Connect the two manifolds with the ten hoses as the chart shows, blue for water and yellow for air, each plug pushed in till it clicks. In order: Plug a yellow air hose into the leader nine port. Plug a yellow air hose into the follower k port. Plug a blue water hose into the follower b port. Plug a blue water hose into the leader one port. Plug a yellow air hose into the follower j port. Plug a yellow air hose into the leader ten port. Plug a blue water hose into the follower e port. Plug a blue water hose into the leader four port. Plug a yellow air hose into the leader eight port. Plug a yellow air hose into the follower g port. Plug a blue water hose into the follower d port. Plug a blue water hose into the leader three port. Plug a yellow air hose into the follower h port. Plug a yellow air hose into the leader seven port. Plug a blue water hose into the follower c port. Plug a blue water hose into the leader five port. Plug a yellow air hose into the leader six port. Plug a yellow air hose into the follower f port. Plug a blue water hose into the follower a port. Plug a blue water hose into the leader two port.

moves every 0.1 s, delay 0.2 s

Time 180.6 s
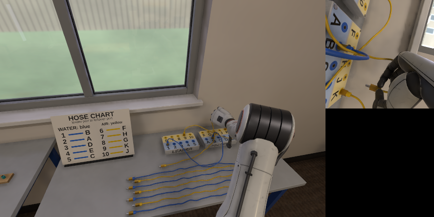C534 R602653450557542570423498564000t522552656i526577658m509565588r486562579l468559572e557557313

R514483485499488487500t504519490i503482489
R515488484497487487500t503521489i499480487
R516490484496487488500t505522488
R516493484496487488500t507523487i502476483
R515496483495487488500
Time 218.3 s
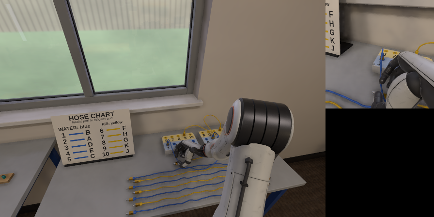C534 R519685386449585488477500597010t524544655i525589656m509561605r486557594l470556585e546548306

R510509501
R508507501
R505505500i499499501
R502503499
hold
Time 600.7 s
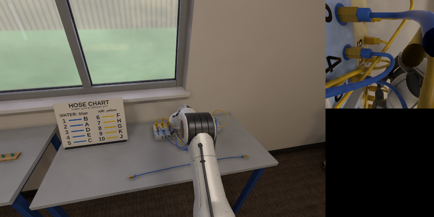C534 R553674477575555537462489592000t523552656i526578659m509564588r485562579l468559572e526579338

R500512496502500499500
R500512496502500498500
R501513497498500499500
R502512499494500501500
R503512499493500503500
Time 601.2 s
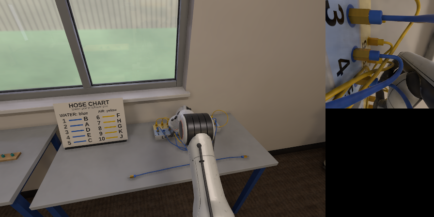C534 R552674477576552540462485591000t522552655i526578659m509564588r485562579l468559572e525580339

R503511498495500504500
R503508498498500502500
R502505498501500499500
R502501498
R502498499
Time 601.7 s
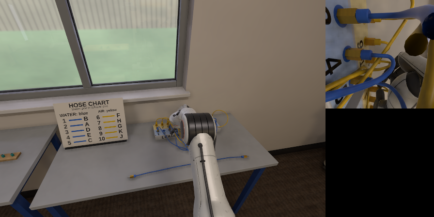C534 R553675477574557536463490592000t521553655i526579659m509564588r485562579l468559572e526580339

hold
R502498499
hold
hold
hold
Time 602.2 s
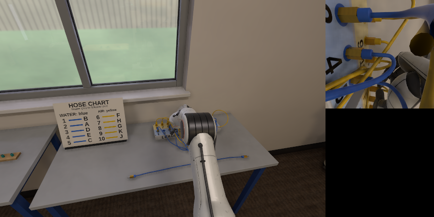C534 R553674477574556537462489592000t522552655i526578659m509564588r485562579l468559572e526579338

Rt505521488i504478485m500500502r500499501l501499501
Rt504511493i502489491m500499508r500497505l501499502
Rt503500498i500502496m500501511r500497510l501498507
Rt502496499i499507498m500499513r500497511l501497511
Rt502495500i499508499
Rm499499505r500499504l501499505
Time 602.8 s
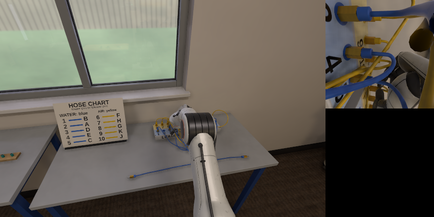C534 R553674477574556537463489592000t523552654i526579657m509563596r486559585l469558575e526579338

Ri499504500r500500502
Rt500500501
R501497499499499499500
R502493500497498498500t500501500i500500501
R504489500496498499500
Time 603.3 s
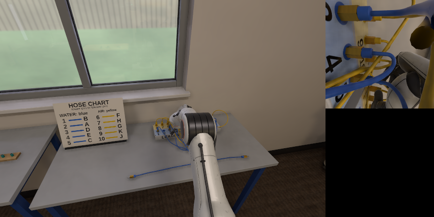C534 R553674477574556537463489592006t525547654i525587656m509562605r486557593l470555585e526579338

R504489500496497499500i500499501
R503491499497497499500
Ri500498500
hold
hold
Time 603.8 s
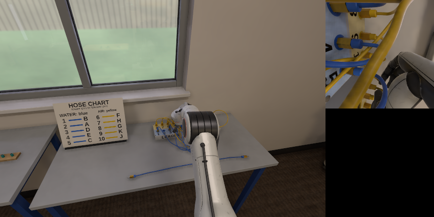C534 R554670477574556537458496591005t525548655i525587657m508562605r486557593l470555585e528577336

hold
Rt500502500i500496499
Rt500504500i501494499
Rm500500501
Rt499504500i500495500
Rt500503500i500496500
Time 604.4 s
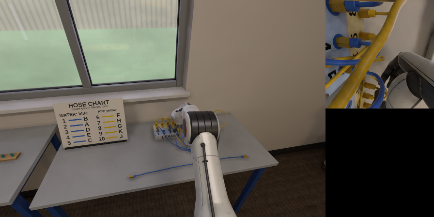C534 R554670477574556537458497591002t525550655i526583657m508562605r486557593l470555585e528577336

Rt500503500i500495500
Rt500504500i500495500
Rt500504500i501495500
Rt500505499i501495499
R501502499t500505499i501494498
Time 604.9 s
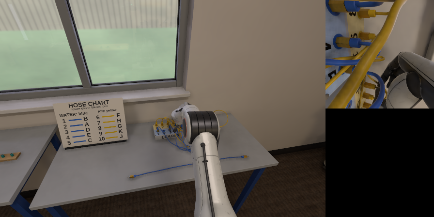C534 R554670477574556537458496591000t524555655i526577657m509562605r486557593l470555585e528577336

R501504499t501504497
R500506498t502512493i502488493m500500496r500500497l500501497
R500509497t503519489i504481488r500500496l501500496
R500511497t503522488i504480487m500500495r500500496l501501496
R499513497t504521488m500500495r500500496l501501496
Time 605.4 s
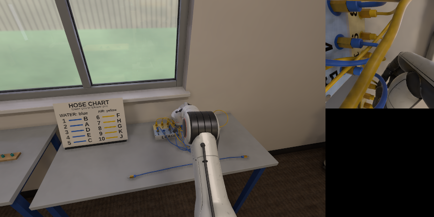C534 R554671477574556537458496591000t524557654i526575657m509562603r486557592l470556583e528577337

R500513498r500501496
R501514499m500500496r500501496l500501497
R503511498m500500496r500501496l500501497
R503512497m500500496r500501496l500501497
R502512496m500500496r500501496l500501497
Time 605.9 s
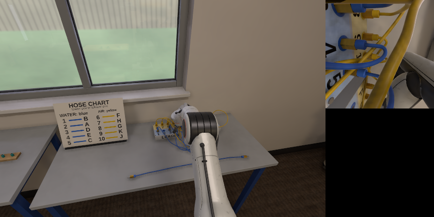C534 R554672478574556537458495591000t524557654i527575656m509562596r486558585l470557577e528578338

R501513495m500500496l500501497
Rm500501497r499502498
R500513496m500502498r499502498
R500509498
R501504499m500501499r500501499
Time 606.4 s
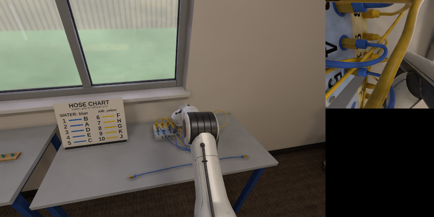C534 R554672477574556537458495591000t524557654i527575656m509563590r486560580l469559573e528578338

R501503499
hold
hold
R501501498
R500498498t502513492i502488492m500500503r500499502l501499502
R497496496t501499497i500503497m500498509r500499505l501499505
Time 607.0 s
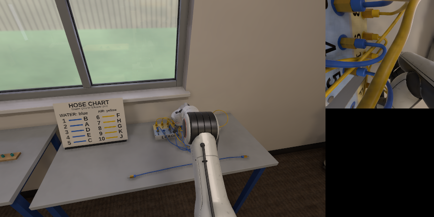C534 R554672477574556537458496591000t524557655i527575656m509564589r486561580l469559572e528578337

R492492495t501489500i499513500m500496512r500497512l502496508
R485484492t500486501i498514501m500499511l501498509
R480478489m500500507l500499506
R481477488501501501500t500496501r500500503l500500503
R484476488501503502500i500501500m500500502l500500502
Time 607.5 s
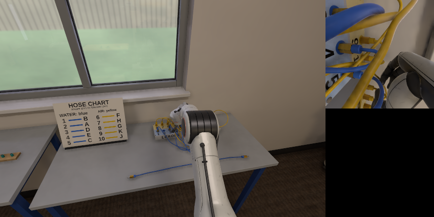C534 R551668475574556537458496591004t525548654i526586656m509561601r486557591l470555581e526574335

R491474486503507506500i500499500
R496474483506510510500i500499500
R504477481507513511500
R511481481506514510500
R515485483506514510500
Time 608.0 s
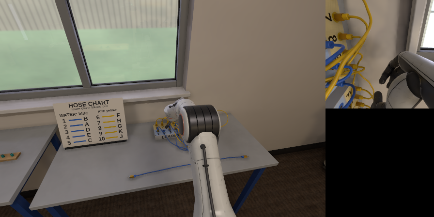C534 R544655468572561534466487593010t525544655i525589657m509561605r486557593l470556585e523565327

R517488483506514510500
R518491483506515510500
R518493484506515509500
R518494484506515509500
R517496484506515509500
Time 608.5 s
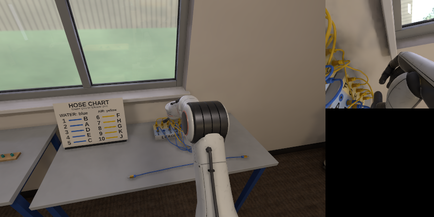C534 R551649458566571525495471596010t525544655i525589657m509561605r486557593l470556585e524558320

R517496484506515509500
R517496484506515508500
R517497484506515508500
R516498485506515508500
R516498485507515507500
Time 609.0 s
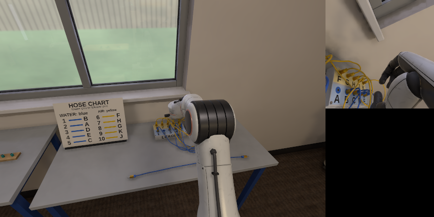C534 R559647449558580517526462589010t525544655i525589657m509561605r486557593l470556585e526555317

R515499485507515507500
R515499486507515507500
R515499486507515507500
R515499485507515507500
R514499485507515506500
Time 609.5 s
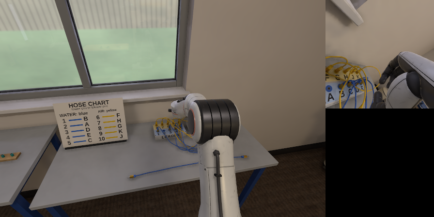C534 R567647441549586514555457571010t525544655i525589657m509561605r486557593l470556585e527554315

R514499485507515506500
R514499486507515506500
R514499486508515505500
R514500486508515505500
R514500486508516505500
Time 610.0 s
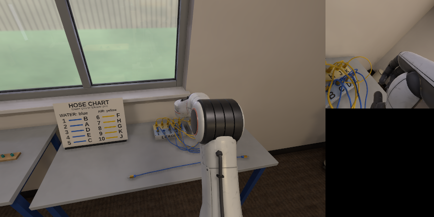C534 R574647434542590514576457549010t525544655i525589657m509561605r486557593l470556585e529553315

R514499486507516505500
R513500486507515504500
R513500486508515504500
R513500487508516504500
R513500487507516504500
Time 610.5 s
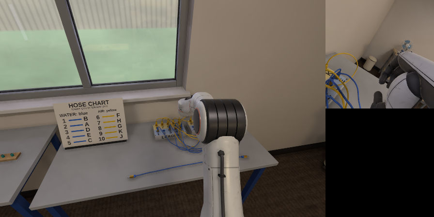C534 R582647427537591517591461515010t525544655i525589657m509561605r486557593l470556585e530553315

R513501486507516503500
R513501486507516503500
R513502486507516503500
R513502486507516502500
R513503486507516502500
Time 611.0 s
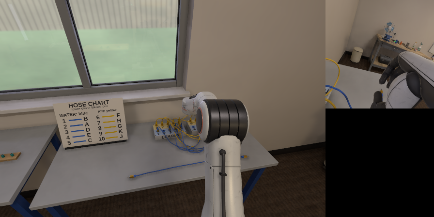C534 R589648420536591520593468481010t525544655i525589657m509561605r486557593l470556585e532554316

R513504487507516502500
R513504487507516502500
R513505487506517501500
R513507486506517501500
R512509487506517501500
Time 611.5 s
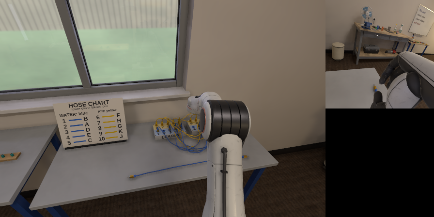C534 R595650413538590522585476453010t525544655i525589657m509561605r486557593l470556585e535556319

R512510487506517501500
R512511488506517501500
R511513489505517500500
R511514489505517500500
R510516490505517500500
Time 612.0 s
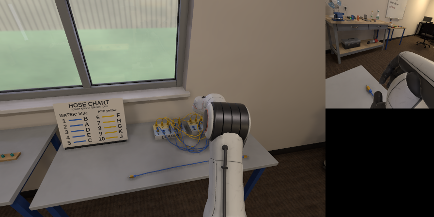C534 R602655407543588521565486426010t525544655i525589657m509561605r486557593l470556585e539561323

R511518490504517500500
R510520491504517500500
R510521492504517499500
R510522492504517499500
R510523493504516499500
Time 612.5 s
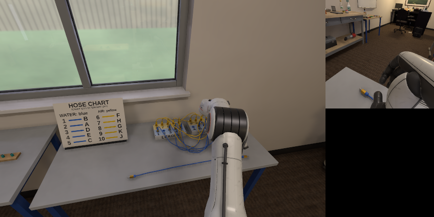C534 R609664401548587513537494407010t525544655i525589657m509561605r486557593l470556585e544570331

R511522495503511499500
R510519497502505500500
R506510498501502500500
R502502499
hold
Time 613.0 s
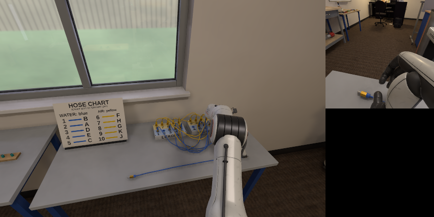C534 R615678397553585505510500401010t525544655i525589657m509561605r486557593l470556585e550581337

hold
hold
R499499499
R498499499
R498499499
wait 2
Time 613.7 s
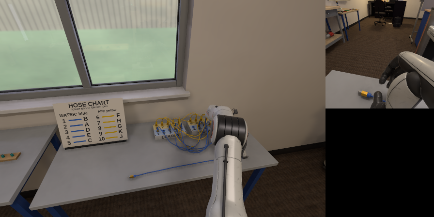C534 R615678398553585505510500400010t525544655i525589657m509561605r486557593l470556585e551582337

R505507501
R511515503500499500500
R514518504
R512516503
R511515501501499500500
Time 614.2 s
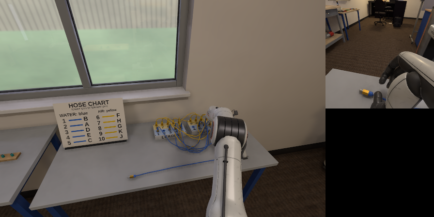C534 R618682398553585505510500401010t525544655i525589657m509561605r486557593l470556585e552585338

R509513500
R506510499
R502507500
R500503500
hold
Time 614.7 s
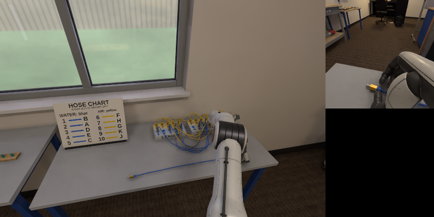C534 R623690400552585506511500401010t525544655i525589657m509561605r486557593l470556585e555591341

hold
hold
Rt500503500i501497500
Rt500505500i501495500
Ri501495500
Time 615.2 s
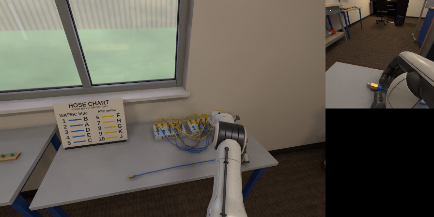C534 R623691400552585506511500401010t525544655i525589657m509561605r486557593l470556585e555592341

Rt500503500i500495500
Rt500503500i500495500
Ri500495500
Rt500504500i501494500
Rt500504500i501494500
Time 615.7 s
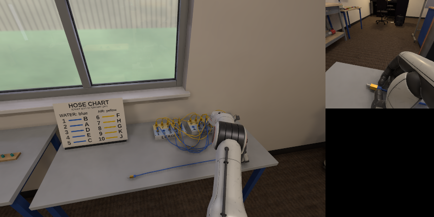C534 R623691400552585506511500401001t525549655i526582657m509561605r486557593l470556585e555592341

Rt500500499i500499499
Rt501507495i501492494m500500498r500500498l501500498
R500500499t502516491i503485490m500500495r500500496l501500496
Rt503522488i504480487r500500496
R500498499m500500495r500500496l501501496
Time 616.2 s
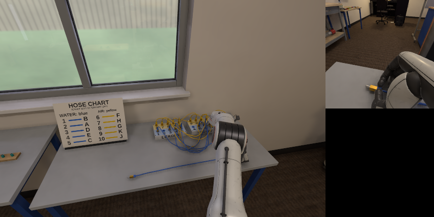C534 R623691400552585506511500401000t525551655i526578657m509562604r486557592l470556584e555592341

R500496499t502522488m500500496r500500496l501501496
R499493499i503479487m500500496r500501496
R499490499m500500496r500501496l500501497
R500487499m500500496r500501496l500501497
R500483499t503523488m500500496r499501496l500501497
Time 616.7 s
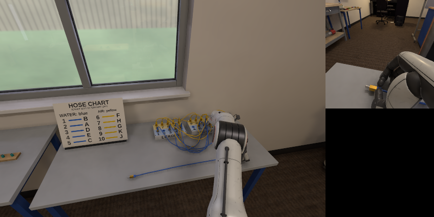C534 R623689400552585506511500401000t525551655i527578657m509562596r486558586l470557577e555591340

R500480499m500501496r499501497l500501497
R499480499
R500482499m500502498r500502498l500501498
R500489499
hold
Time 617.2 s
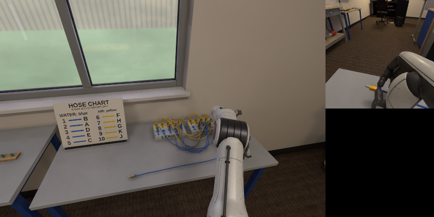C534 R623681400552585506511500401000t525551656i527578657m509563590r486559581l469559573e554586338

hold
R498487501499499500500
R496475502499496500500
R494470504498491499500
R493474503495486499500
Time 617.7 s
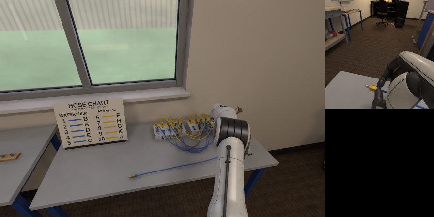C534 R623675400552585506513499401000t525551656i527578657m509564589r486560580l469559572e554585338

R493476504494483500500
R493477505494483500500
R492478505494483499500
R491479505493483499500
R491481506493483499500
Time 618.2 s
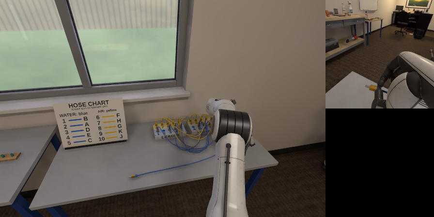C534 R619662403550586513540490409000t525551656i527578657m509564589r486560580l469559572e548573332

R492482506494484499500
R491483506493484498500
R490484507493483498500
R490485508493483498500
R490486508493484498500
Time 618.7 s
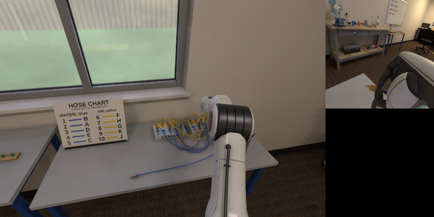C534 R614652408547587517567478429000t525551656i527578657m509564589r486560580l469559572e543563325

R488488508492484498500
R488489509492484498500
R489491509492484498500
R488492509492484497500
R488493509492484497500t504523486i504480488r499501499
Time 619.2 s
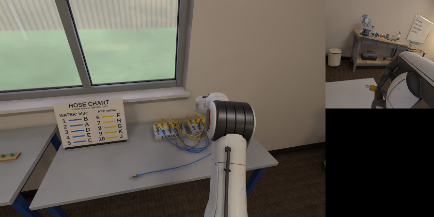C534 R608646413544588518584467457000t525551656i527578657m509564589r486560580l469559572e539557320

R488494510492484497500
R488495510492485497500
R487495510492485496500
R487496510491485496500
R487497510491485496500
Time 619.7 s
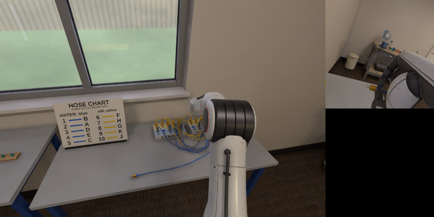C534 R602643419545588516590457490000t525551656i526578657m509564589r485561579l469559572e536554316

R488497511492485496500
R488498510491485496500
R488498510491485496500
R487498510491485495500
R486499510491485495500
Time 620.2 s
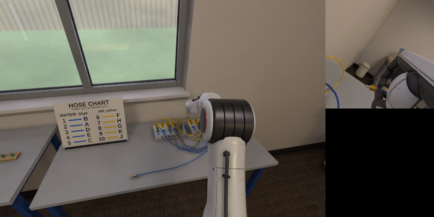C534 R595642425548587513584451524000t525551656i526578657m509564589r485561579l469559572e534552314

R486499511491485495500
R487498511492485494500
R487499511492485494500
R487499510492485494500
R486498511491485494500
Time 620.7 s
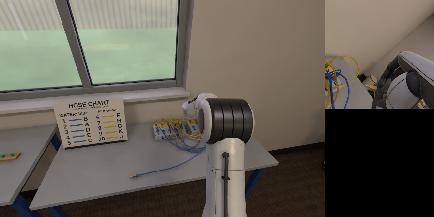C534 R588642431554583511567449555000t525551656i526578657m509564589r485561579l469559572e532551312

R486498511491486494500
R486499512492486493500
R486500511492486493500
R486500511492486492500
R486499512493486492500
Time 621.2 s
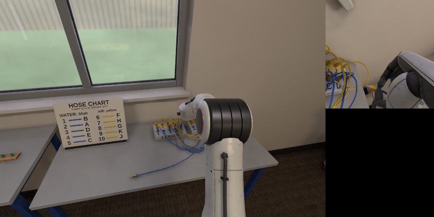C534 R580641438562578513542454578000t525551656i526578657m509564589r485561579l469559572e531551312

R485500512492485493500
R484500512492485492500
R484501512493486492500
R484502513493486492500
R484503513493486491500
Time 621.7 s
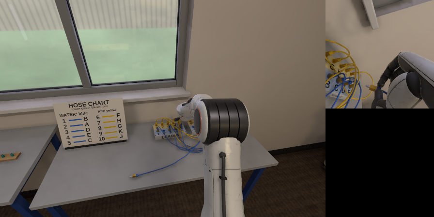C534 R573642445570569518512464592000t525551656i526578657m509564589r485561579l469559572e530552313

R484504513493486491500
R483505513493486491500
R483506513493486491500
R483509513493486491500
R484514512492486491500
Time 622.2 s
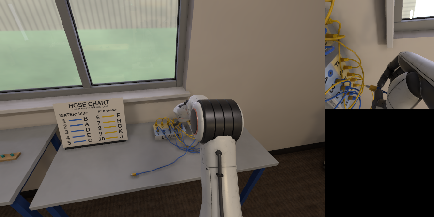C534 R564644453576559528482478596000t525551656i526578657m509564589r485561579l469559572e529554316

R485517511493487491500
R489519508495491494500
R494518505497496498500
R498511502499498500500
hold
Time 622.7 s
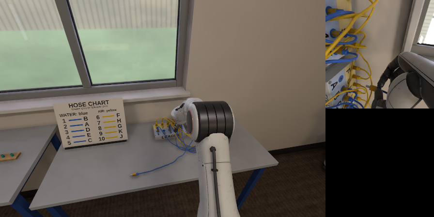C534 R556652460578551536460495592000t525551656i526578657m509564589r485561579l469559572e528558321

hold
hold
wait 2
R501499499
R502499499
hold
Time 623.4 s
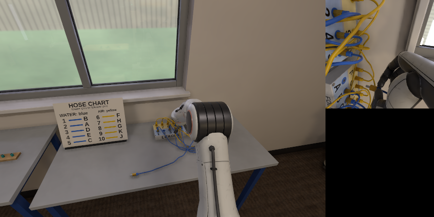C534 R556654461577552537459496591000t525551656i526578657m509564589r485561579l469559572e528560322

Ri504481488
hold
hold
hold
hold
